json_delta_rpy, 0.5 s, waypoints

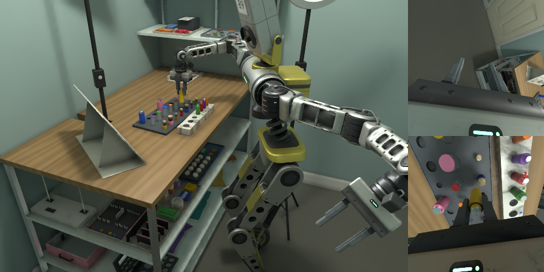R 372 -446 932, 0 -1 -100, -89 45 -1, 26. L 63 757 1089, 71 4 -70, 45 -80 41, 50. Base. Camera 360 1239 1606, -6 -87 -49, -100 7 0

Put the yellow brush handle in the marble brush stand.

{"right": {"position": {"x": -53.4, "y": 103.4, "z": -15.9}, "rotation": {"roll": 0.4, "pitch": 0.2, "yaw": 0.0}, "grip": 0.01}, "left": {"position": {"x": 0.2, "y": 0.1, "z": -0.4}}}
